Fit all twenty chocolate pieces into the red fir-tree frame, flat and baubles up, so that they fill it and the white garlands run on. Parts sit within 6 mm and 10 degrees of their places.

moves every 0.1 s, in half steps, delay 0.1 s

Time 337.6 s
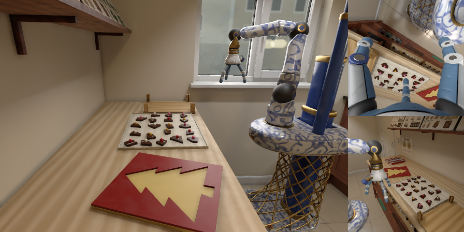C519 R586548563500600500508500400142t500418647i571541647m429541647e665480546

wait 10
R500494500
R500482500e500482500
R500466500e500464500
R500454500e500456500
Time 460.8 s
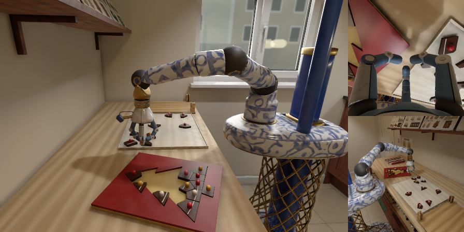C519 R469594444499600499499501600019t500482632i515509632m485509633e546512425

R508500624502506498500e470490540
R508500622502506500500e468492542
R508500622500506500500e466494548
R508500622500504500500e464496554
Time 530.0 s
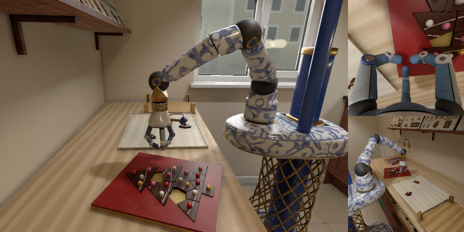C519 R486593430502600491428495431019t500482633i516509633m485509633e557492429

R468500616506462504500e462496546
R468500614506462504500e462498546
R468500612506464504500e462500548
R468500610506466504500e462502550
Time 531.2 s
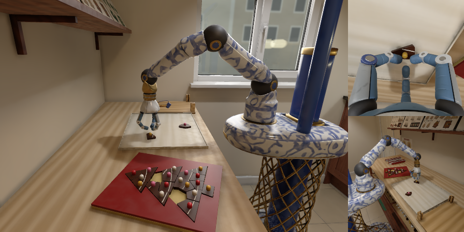C519 R472597483500600500474500403019t500482633i516509633m485509633e537494454

hold
R500502500
R498514502
R496528504
R496532502
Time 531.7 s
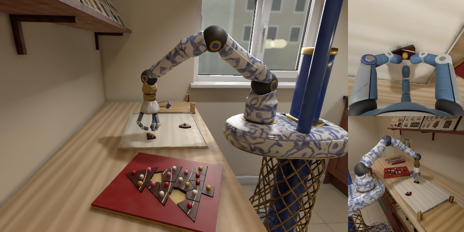C519 R472598483500600500474500404019t500482633i516509633m485509633e536495454

R500526500
R502516500
R500510500
hold
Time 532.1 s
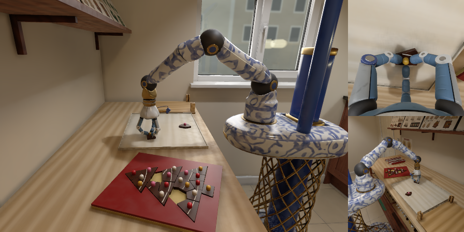C519 R472604484501600500474500404019t500482633i516509633m485509633e534498455

hold
Rt500503500i498498500m502499500
Rt500505500i496497500m504498500
Rt500505500m504498500
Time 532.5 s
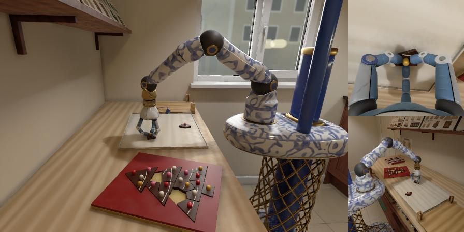C519 R472605484500600500474500404017t500484633i515508633m485508633e534498455

Rt500505500i495498500m504498500
Rt500500499i499500500m504497500
Rt500501498i497499498m502499498
Rt500503497i495497496m505497496
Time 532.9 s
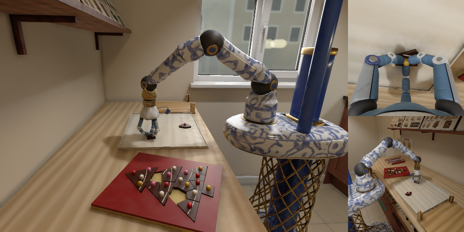C519 R471605484500600500474500404011t500487633i512507633m488507634e534498455

Rm504498496
hold
hold
R500474498
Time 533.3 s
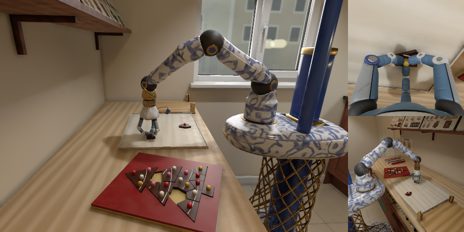C519 R471605484500600500474500404010t500487632i512507632m489506632e534498455

R502452490500502500500
R510450458500508500500
R514458424500512500500e538478454
R516474398500514500500i495497496e540490442
